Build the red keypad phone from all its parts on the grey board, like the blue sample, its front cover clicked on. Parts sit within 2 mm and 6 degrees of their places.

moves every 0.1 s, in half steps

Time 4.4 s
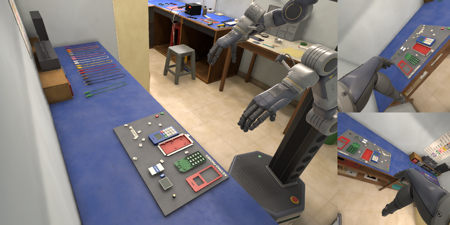C538 R567598476500600500404500472096t515488623i521606624m504606625r487607622l472604602e606586551 L576605375500600500596500527096t515512623i521394624m504394625r487393622l472396602e647613392

R502498499 L502498499
B503499502
B509496505
B518491510
L496502501 B528487516
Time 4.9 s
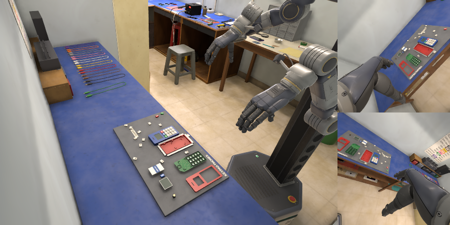C538 R562598475500600500404500470096t515488623i521606624m504606625r487607622l472604602e600586550 L572604373500600500596500530096t515512623i521394624m504394625r487393622l472396602e644613392

B537483521
B543480525
R498502501 B548478528
B552477530
B555476531
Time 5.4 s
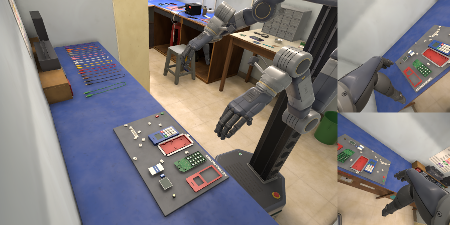C538 R532598466500600500408500461096t515488623i521606624m504606625r487607622l472604602e565586545 L552604366500600500592500539096t515512623i521394624m504394625r487393622l472396602e624613392

B555476532
B554476532
B552477530
B548479527
B542481524
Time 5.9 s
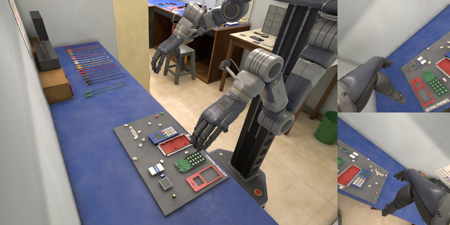C538 R500599452500600500413500450096t515488623i521606624m504606625r487607622l472604602e524586534 L532605355500600500587500550096t515512623i521394624m504394625r487393622l472396602e601613389

B536484521
B528487516
B518491511
B509495505
hold
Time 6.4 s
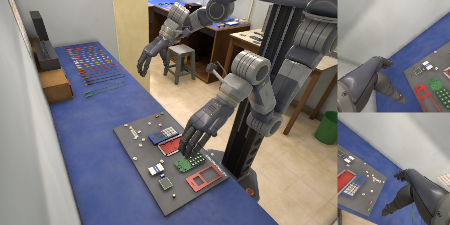C538 R489599446500600500415500447096t515488623i521606624m504606625r487607622l472604602e506586528 L525605351500600500585500553096t515512623i521394624m504394625r487393622l472396602e590613387

hold
hold
hold
hold
hold
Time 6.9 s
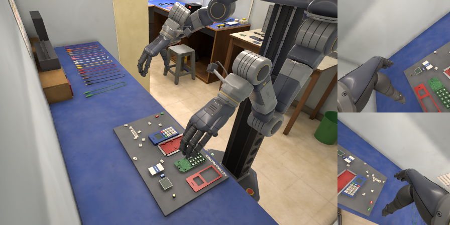C538 R489598446500600500415500447096t515488623i521606624m504606625r487607622l472604602e506586528 L525605351500600500585500553096t515512623i521394624m504394625r487393622l472396602e590613387

hold
hold
hold
hold
Lm500502500
Li498500500m500519499r500511501l500502501
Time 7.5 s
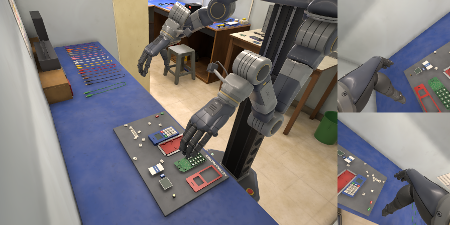C538 R489598446500600500415500447096t515488623i521606624m504606625r487607622l472604602e506586528 L526605351500600500585500553096t515512623i521394624m504394625r487393622l472396602e590613387

Li496500500m500544485r500542494l502524507
Li495500500m501555462r502563467l506554496
Lm502541456r503551448l507561468
Li498500500m502518469l505539455
Lm501504487l501511465
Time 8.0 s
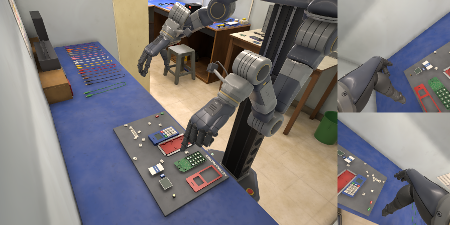C538 R489598446500600500415500447096t515488623i521606624m504606625r487607622l472604602e506586528 L526605351500600500585500553071t515512623i516396624m506456581r490460575l479462577e590613387

Lm500501494l500500486
Lm500500496r500499495l501500495
Rm500498500 Lm500500497l501499496
Ri498500500m500481499r500489501l500498501 Lr500500498l501500498
Ri496500500m500456485r500458494l502476507 Lr500500499l500499499
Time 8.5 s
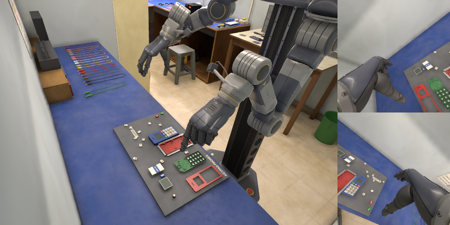C538 R489598446500600500415500447096t515488623i521606624m504605625r487606622l472604602e506586528 L526605351500600500585500553072t515512623i515394624m506456575r490460567l479461560e590613387

Ri495500500m502445462r502437467l506446496
Rm502459456r503449447l507439468
Ri498500500m502482469r502477457l505461455
Rl501489465
Rm500499494r500500496l500500486
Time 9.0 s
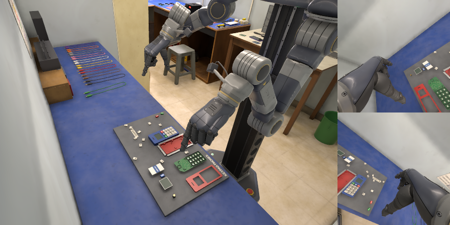C538 R489598446500600500415500447071t515488623i516605624m506543579r490539571l479538566e506586528 L526605351500600500585500553072t515512623i515394624m506456575r490460566l479461560e590613387

Rt500501500i500499500m500500495r500501495l500501493 Lt500499500i500501500
R495498497500490500500t500509501i500491501l501501496 L502496499500510500500t500491502i500509502
R483498490500476500500t500513501i500489501m500500499 L500490500500524500500t500488501i500512501
R466496482500456500500t500514499i500485495 L500484500500544500500t500486499i500515496
R452494476500436500500t500512493i500486489 L498480499500564500500t500489495i500512492
